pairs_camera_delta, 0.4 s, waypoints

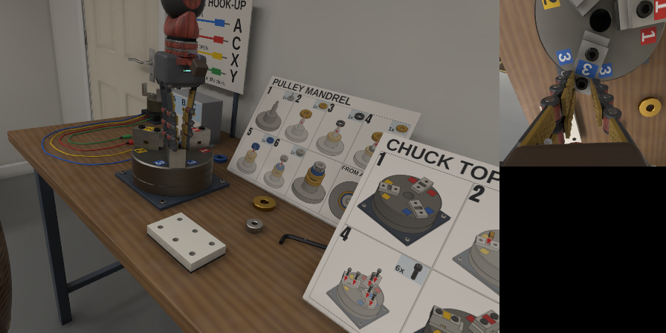R -156 -61 725, -12 91 40, 79 -16 59, 22. Camera 408, 11 -91 -41

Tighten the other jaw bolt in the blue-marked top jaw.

position x=-1 y=+1 z=+0 rotation rx=+5.5 ry=-43.7 rz=-19.4 grip=-22
